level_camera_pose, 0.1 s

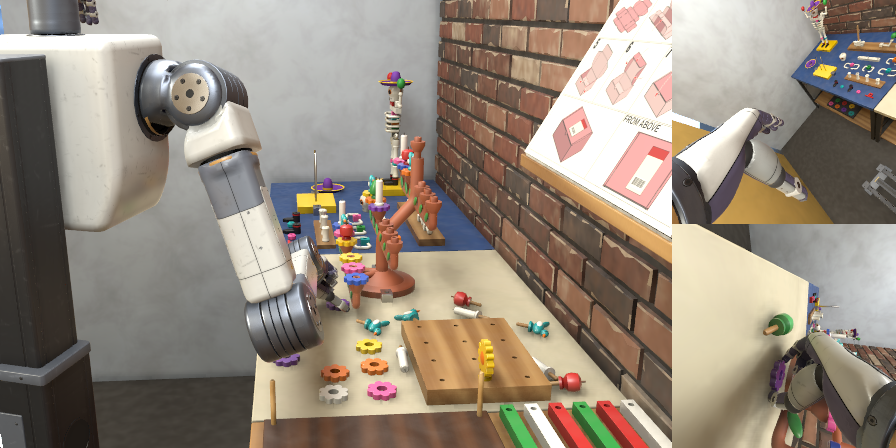R -3 588 1455, 64 70 32, -45 0 90, 33, tips 15 14 124, 15 79 126, 6 43 74, -10 40 66, -21 39 60. L -565 14 1682, 0 100 0, -27 0 -96, 96, tips 15 12 123, 21 -106 124, 4 -106 125, -13 -107 122, -28 -104 102. Base. Camera 601, 0 28 96, 100 1 0
R499647614564570532455500590033t500500500i500500500m500500500r500500500l500500500 L359503670500600500473500404096t500500500i500500500m500500500r500500500l500500500 B500500500

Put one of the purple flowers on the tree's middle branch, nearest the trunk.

R499647614564570532455500590025t500505500i499495500l499500500
